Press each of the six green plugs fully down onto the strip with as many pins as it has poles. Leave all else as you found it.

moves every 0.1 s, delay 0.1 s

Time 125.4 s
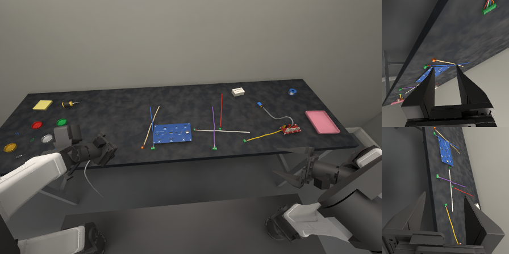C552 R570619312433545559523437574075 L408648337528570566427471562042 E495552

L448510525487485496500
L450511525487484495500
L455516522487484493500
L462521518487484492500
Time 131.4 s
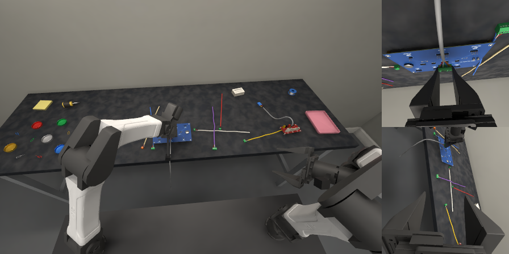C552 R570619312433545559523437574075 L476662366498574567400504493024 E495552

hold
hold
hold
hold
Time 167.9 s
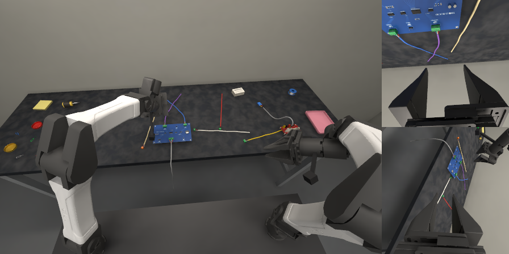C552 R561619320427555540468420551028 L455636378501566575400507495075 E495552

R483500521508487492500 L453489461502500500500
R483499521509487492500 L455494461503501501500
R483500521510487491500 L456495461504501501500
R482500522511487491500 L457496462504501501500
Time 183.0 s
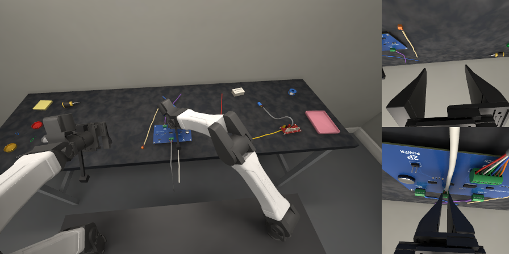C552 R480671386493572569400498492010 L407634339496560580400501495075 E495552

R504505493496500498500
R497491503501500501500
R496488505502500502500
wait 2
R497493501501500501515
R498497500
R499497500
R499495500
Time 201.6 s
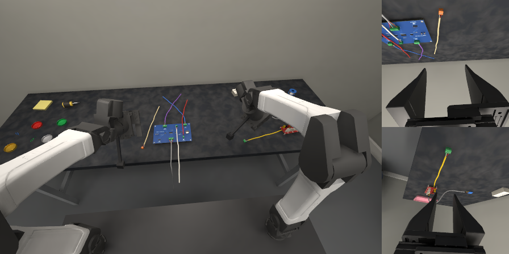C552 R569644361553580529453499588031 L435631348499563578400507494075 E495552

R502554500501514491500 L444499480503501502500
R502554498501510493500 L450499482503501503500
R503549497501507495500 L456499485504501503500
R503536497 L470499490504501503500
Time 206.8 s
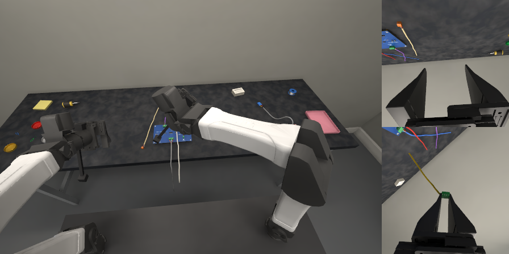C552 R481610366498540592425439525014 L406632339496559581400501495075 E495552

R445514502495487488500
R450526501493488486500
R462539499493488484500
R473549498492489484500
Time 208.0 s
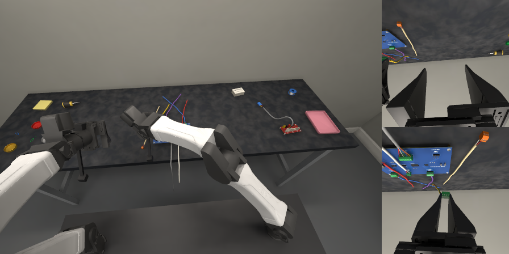C552 R456656365493568573400492497014 L406632339496559581400501495075 E495552

R507537504495497494500
R507527503497498496500
R505517502
R503513501498499498500
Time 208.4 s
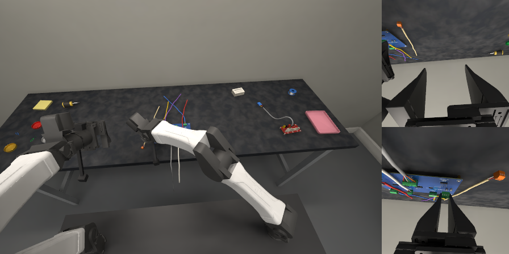C552 R458666366495572569400498494014 L406632339496559581400501495075 E495552

hold
hold
hold
R502507500498500499500
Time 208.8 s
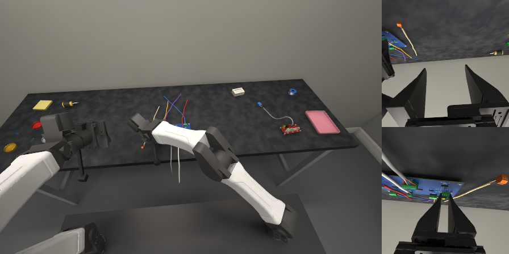C552 R458668366495573568400499494014 L406632338496559581400501495075 E495552

R502507500497501500500
R503506501 L500499500
R503506501497501499500
hold
hold
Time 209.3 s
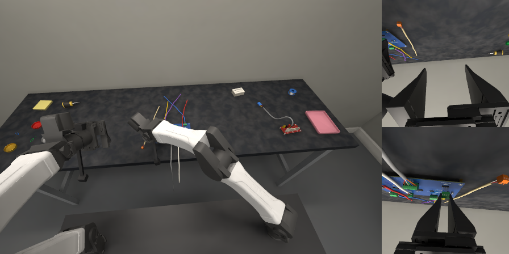C552 R459668366496574567400499495014 L406632339496559581400500495075 E495552

R502505500
hold
R502505500
R501501500
R501497500499500500500
R500497501
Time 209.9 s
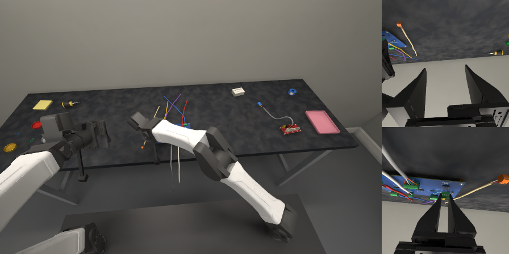C552 R459667366496574567400499495014 L406632338496559581400501495075 E495552

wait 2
R500499501
hold
R500500500
R501505499499500499500
R502510499
R503512500
R503514499498501498500
R504515497
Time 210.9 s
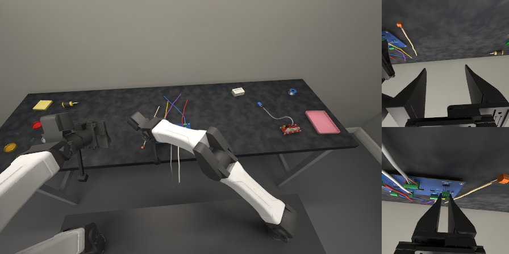C552 R459668366496574567400500495014 L406632339496559581400501495075 E495552

R506516499498500497500
R506520497497500496500
R508523496
R508523497
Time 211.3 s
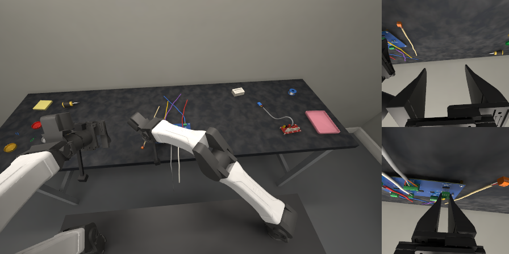C552 R459669366497575566400500495014 L406632339496559581400501495075 E495552

R508523496
hold
R509523496496500496500
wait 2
R518538487491500492500
R529555476486499487500
R538571466481498483500
R549587455476498478500
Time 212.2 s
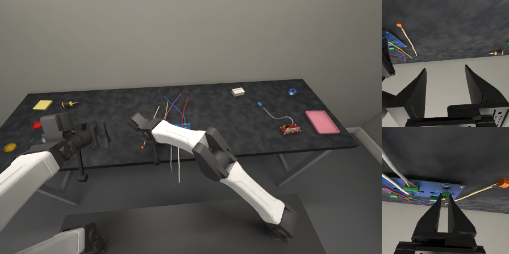C552 R459670366497575566400501494014 L406632339496559581400501495075 E495552

R559602444471497474500
R567614436467497470500
R568614434466497470500
R567610436467497470500
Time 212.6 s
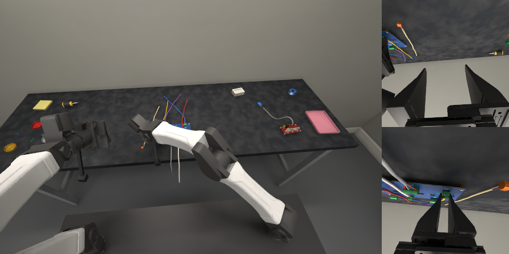C552 R460672365497575566400501494014 L406632339496559581400501495075 E495552

R559597443471497474500
R550582452475498478500
R541566461479499483500
R532549469484499486500
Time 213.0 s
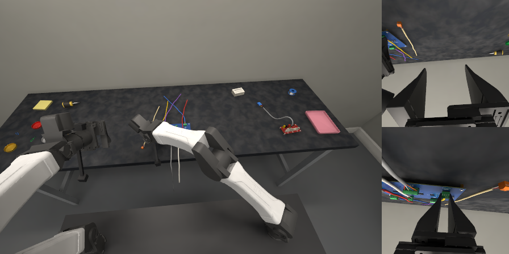C552 R459671365496575567400500494014 L406632339496559581400501495075 E495552

R523532478488499490500
R515516487493500494500
R506499494497500499500
R499486501501501502500
R497483501501501503500
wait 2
R507500493499499498500
R516516485496499494500
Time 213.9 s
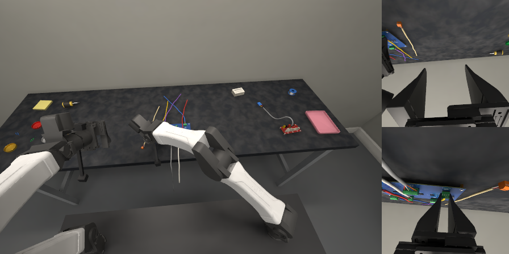C552 R459670365495573568400498494014 L406632338496559581400501495075 E495552

R527532478492499489500
R536547470488498484500
R545564461484497479500
R554580452480496474500
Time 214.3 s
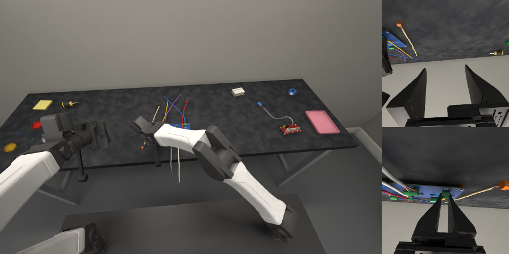C552 R459671365494571570400497494014 L406632339496559581400501495075 E495552

R563596444476496470500
R572609438472496466500
R574611436470496465500
R571607438470496467500
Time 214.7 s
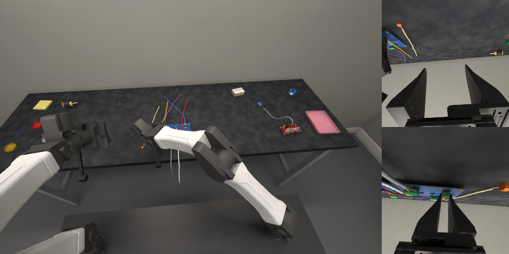C552 R459672365494569572400499493014 L406632339496559581400501495075 E495552

R561592448474497472500
R547574458479498477500
R535557467484499482500
R525539479489500488500
R514521489494500493500
R505505497498501497500
R502502499499501498500
R502502498
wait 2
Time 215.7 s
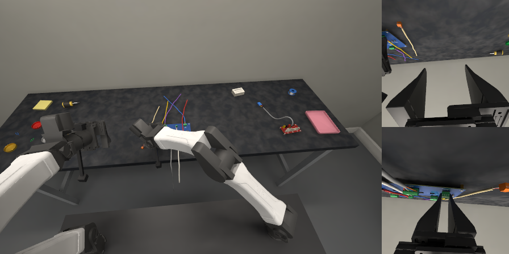C552 R459670366494567574400498494014 L406632338496559581400501495075 E495552

R512518491493500494500
R521533481488500490500
R529547470482499485500
R539561462477498481500
R547575452473497477500
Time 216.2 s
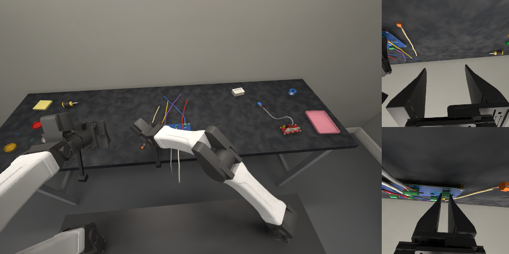C552 R459671365494570571400498494014 L406632338496559581400501495075 E495552

R556590444469497472500
R564604436463497468500
R570615428460496465500
R571617426460496466500
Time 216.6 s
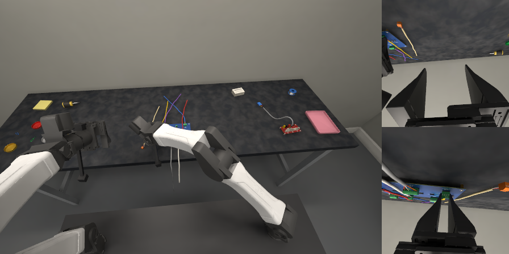C552 R459672365496573568400502493014 L406632339496559581400501495075 E495552

R571615429462497468500
R562603435466497472500
R553589444471497477500
R544575453475498481500
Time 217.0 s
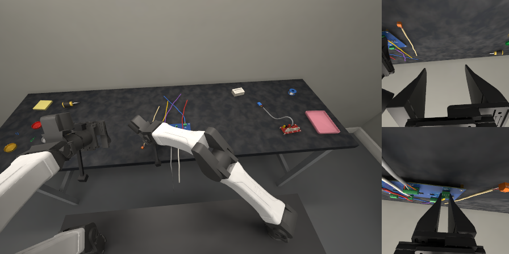C552 R460671365497574567400502493014 L406632339496559581400501495075 E495552

R534561461480498484500
R526548470484499488500
R520536481488500492500
R510523488492499496500
R502511495496500499500
R501509496497500500500
R501509497
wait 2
R499504498498500500515
R499501499500500500500
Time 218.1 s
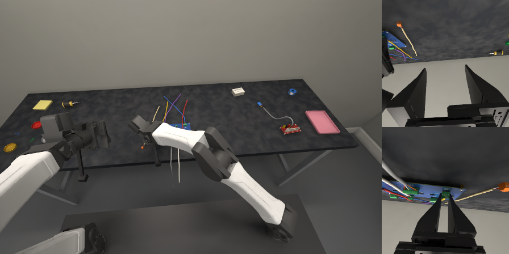C552 R459670366496573569400500494014 L406632338496559581400501495075 E495552

R500500500
R500499501500501501500
R498486500500500502500
R496470499501500503500
R497452500501500504500
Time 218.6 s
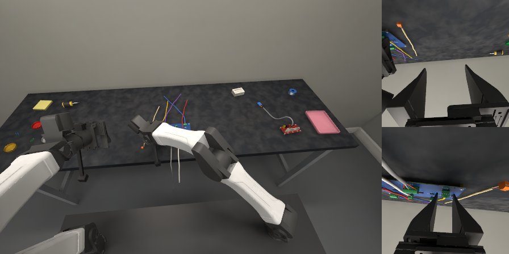C552 R459669366496573569400500494029 L406632338496559581400501495075 E495552

R502438503502501506540
R509432501503500508540
R521435500505500509540
R536448498505500509519
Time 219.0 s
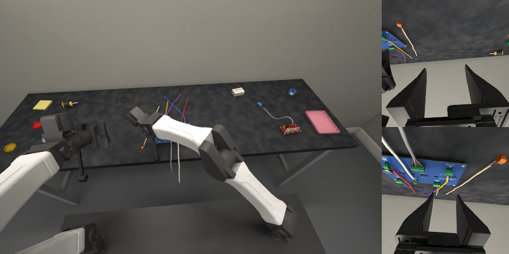C552 R461654366494572569400497494056 L406632338496559581400501495075 E495552

R547464497506500508500
R554478494505500506500
R556487491505499505500
R557490489504498504500
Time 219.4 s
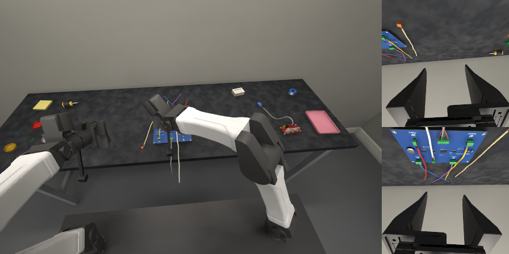C552 R477639365487565575401487495069 L406632338496559581400501495075 E495552

R558491489505499503500
R557490490505499502500
R557492490505499502500
R558494490504499500500
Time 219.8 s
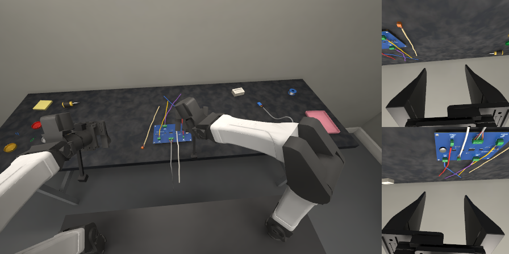C552 R503636360485560579402484493075 L406632338496559581400501495075 E495552

R557496490503499499500
R556497489502499498500
R557498488502499498500
R557500489501499497500
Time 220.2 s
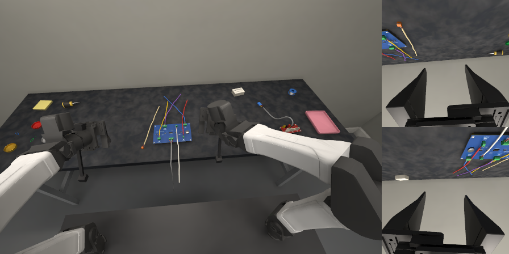C552 R523636357486558580401485493075 L406632338496559581400501495075 E495552

R555501490499499496500
R554501491498499496500
R554502491497499495500
R551500493496498495500
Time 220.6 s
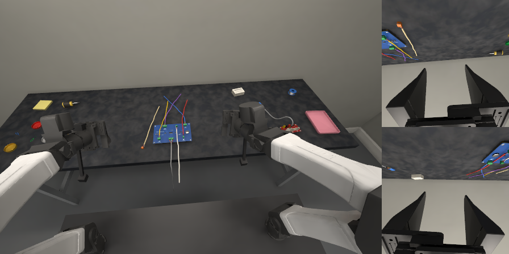C552 R547635354489559580401491493075 L406632338496559581400501495075 E495552

R545499494495498496500
R532499495
R519495498498499498500
R509492500
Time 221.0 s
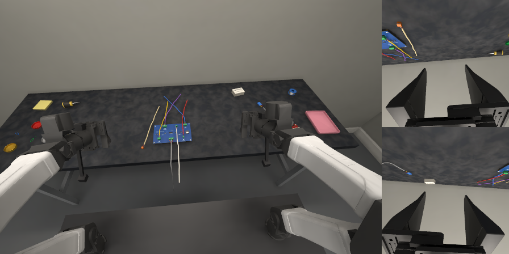C552 R563637351491564576400495492075 L406632338496559581400501495075 E495552

hold
hold
hold
hold
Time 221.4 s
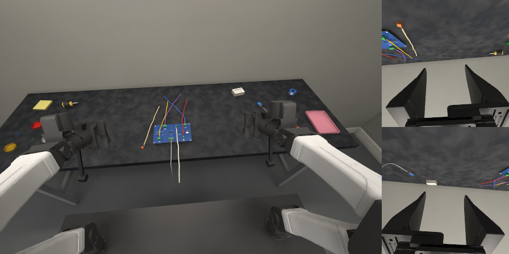C552 R564636351492565576400496492075 L406632338496559581400501495075 E495552

hold
hold
hold
hold
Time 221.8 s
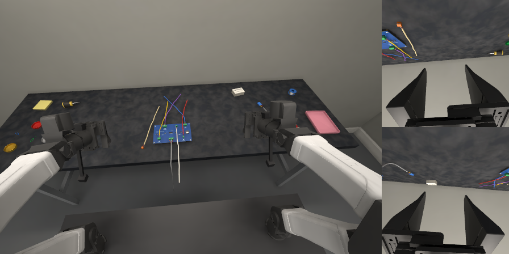C552 R564636351492565576400496492075 L406632338496559581400501495075 E495552

hold
hold
hold
hold
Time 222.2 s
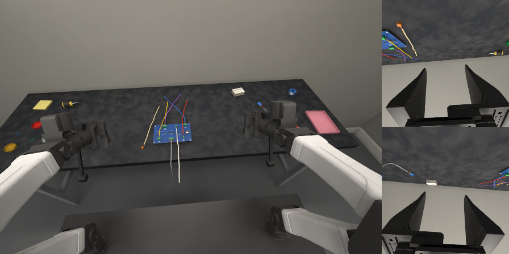C552 R564636351492565576400496492075 L406632338496559581400501495075 E495552

done
